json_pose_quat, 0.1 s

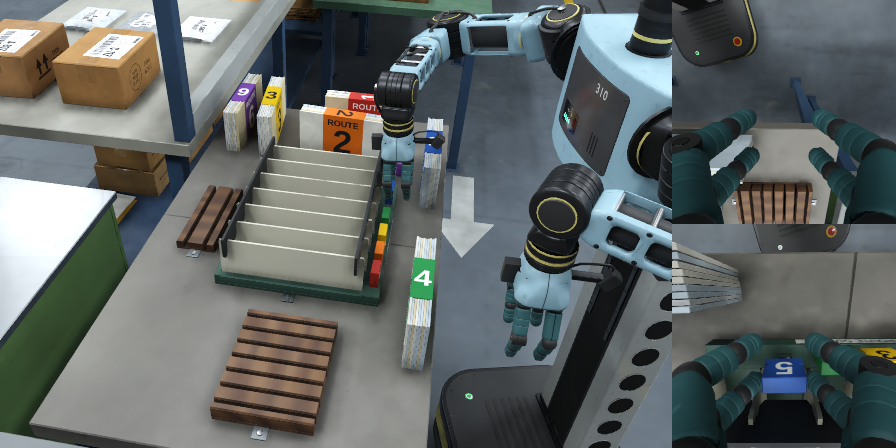R 385 -168 65, -9 2 -100, 26 97 0, 33, tips 19 -24 131, 19 25 131, -19 25 132, -19 -25 131. L 309 343 181, 0 0 -100, 25 97 0, 43, tips 19 30 131, 19 -30 131, -19 -29 131, -19 30 132. Base. Camera 625 881 811, -8 -78 -62, -100 8 2
{"right": {"position": [0.385, -0.168, 0.065], "rotation": [0.048, -0.129, -0.990, -0.005], "gripper": 0.033, "thumb": [0.019, -0.024, 0.131], "index": [0.019, 0.025, 0.131], "middle": [-0.019, 0.025, 0.132], "ring": [-0.019, -0.025, 0.131]}, "left": {"position": [0.309, 0.343, 0.181], "rotation": [0.000, 0.127, 0.992, 0.000], "gripper": 0.043, "thumb": [0.019, 0.030, 0.131], "index": [0.019, -0.030, 0.131], "middle": [-0.019, -0.029, 0.131], "ring": [-0.019, 0.030, 0.132]}, "base": [0.000, 0.000, 0.000]}

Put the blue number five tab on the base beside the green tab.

{"right": {"position": [0.385, -0.168, 0.062], "rotation": [0.048, -0.129, -0.990, -0.007], "thumb": [0.019, -0.025, 0.132], "index": [0.019, 0.024, 0.131], "middle": [-0.019, 0.018, 0.130], "ring": [-0.019, -0.018, 0.130]}, "left": {"position": [0.309, 0.343, 0.182], "ring": [-0.019, 0.030, 0.131]}}
